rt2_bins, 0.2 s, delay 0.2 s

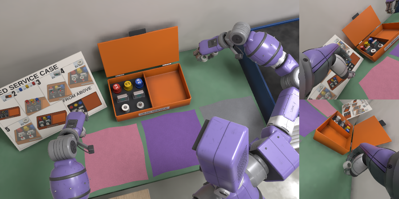R 547 -341 116, 14 -11 -98, 61 79 0, 25, tips 15 29 124, 24 68 125, 6 68 125, -10 43 56. L 590 258 203, 13 -11 -98, -75 64 -17, 37, tips 15 -20 124, 21 -73 126, 4 -73 125, -12 -73 121. Base. Camera 114 297 1300, 33 -25 -91, -64 -77 -3

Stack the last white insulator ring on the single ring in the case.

0 129 153 128 129 127 125 229 128 128 128 128 128 128 128 128 128 128 128 128 128 128 128 128 128 128 156 128 128 128 128 128 128 128 128 128 128 128 128 128 128 128
